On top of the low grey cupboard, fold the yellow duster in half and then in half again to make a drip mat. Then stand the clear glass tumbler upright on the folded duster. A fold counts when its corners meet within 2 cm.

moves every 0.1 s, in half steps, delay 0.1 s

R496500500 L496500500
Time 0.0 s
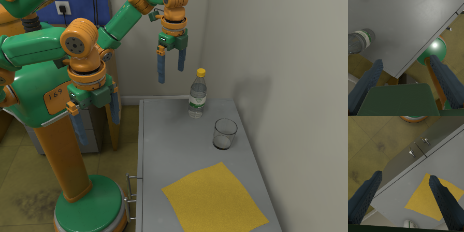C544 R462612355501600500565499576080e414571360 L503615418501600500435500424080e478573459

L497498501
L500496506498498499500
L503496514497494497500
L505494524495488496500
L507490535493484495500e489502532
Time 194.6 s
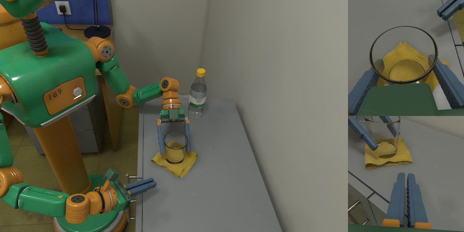C544 R493670358574537556561500421004e399643337 L510672386512559420401500486080e461663449

L497494507
L495484524
L491470542
L491458559e515490547
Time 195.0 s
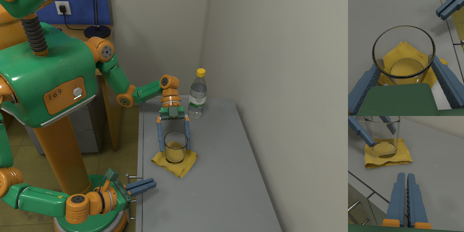C544 R493670358574537556561500421004e399643337 L509670389512559420401500485080e461663450

L490444565e526478573
L489430558e535464584
L491428542e536458571
L493438527e536462545
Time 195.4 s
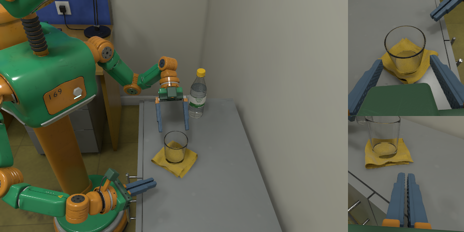C544 R493670358574537556561500421004e399643337 L507658402512559420401500485080e465659463

L495456513e524476521
L496478505
hold
hold
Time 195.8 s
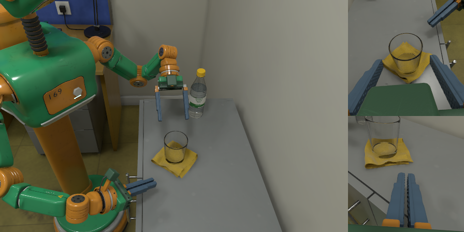C544 R493670358574537556561500421004e399643337 L507650404512559420401500485080e470653469

hold
R488478497497500503518
R476456495494500508539
R461446490494500510500
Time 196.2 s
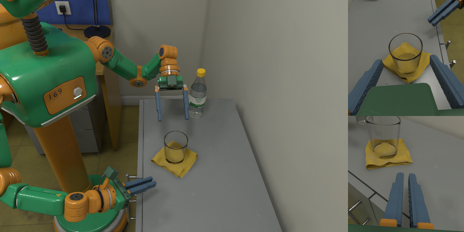C544 R492667358573539556561500421019e398643336 L507650404512559420401500485080e470653469

R453448489494500510534
R453456489492500510500
R461470490492500510500
R476484495
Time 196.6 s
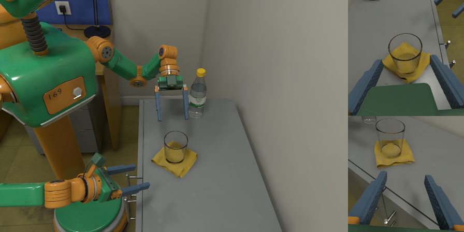C544 R483658355570548553560500420064e391635330 L507650404512559420401500485080e470653469

hold
hold
hold
hold
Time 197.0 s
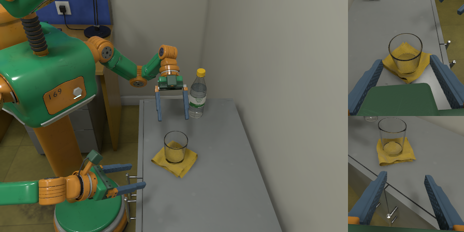C544 R482656355569550552560500420064e389633329 L507650404512559420401500485080e470653469

hold
hold
hold
hold
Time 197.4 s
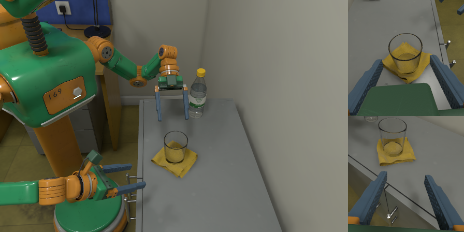C544 R482656355569550552561500420064e389633329 L507650404512559420401500485080e470653469

hold
hold
hold
hold
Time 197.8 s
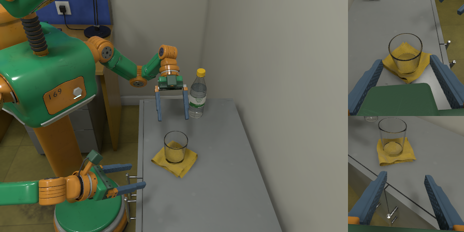C544 R482656355569550552561500420064e389633329 L507650404512559420401500485080e470653469

done
